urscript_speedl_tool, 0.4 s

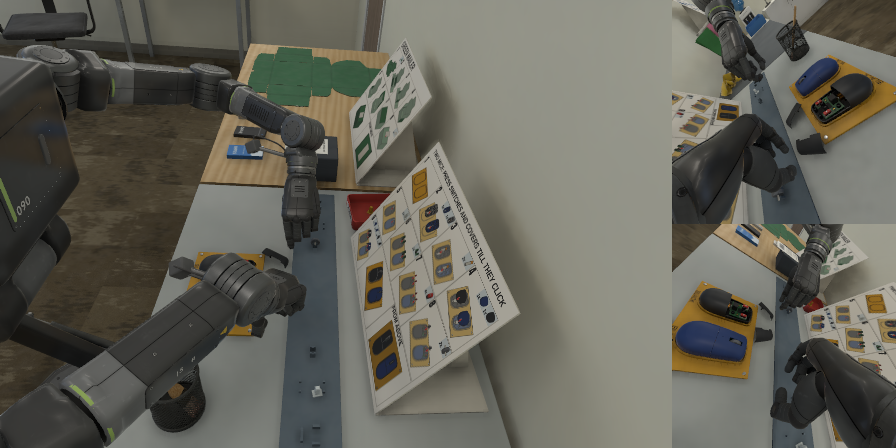R -66 615 460, 0 100 0, 36 0 93, 13, tips 17 27 107, 17 67 107, 6 43 74, -10 41 65, -21 39 59. L -46 643 695, 0 100 -4, -3 4 100, 10, tips 15 -29 124, 15 -64 126, 7 -44 74, -10 -40 66, -21 -39 59. Base. Camera 1493, 5 65 76, 100 -7 0

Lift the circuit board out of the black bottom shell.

speedl(in_tool([0.000, 0.000, 0.000, 0.00, 0.00, 0.00]), a=5) # right
rq_move(220) # right
set_thumb([0.000, 0.000, 0.000]) # right
set_index([0.000, 0.000, 0.000]) # right
set_middle([0.000, 0.000, 0.000]) # right
set_ring([0.000, 0.000, 0.000]) # right
set_little([0.000, 0.000, 0.000]) # right
speedl(in_tool([0.200, -0.110, -0.003, -0.05, -0.01, 0.02]), a=5) # left
rq_move(227) # left
set_thumb([0.000, 0.000, 0.000]) # left
set_index([0.000, 0.000, 0.000]) # left
set_middle([0.000, 0.000, 0.000]) # left
set_ring([0.000, 0.000, 0.000]) # left
set_little([0.000, 0.000, 0.000]) # left
set_base([0.000, 0.000, 0.000])
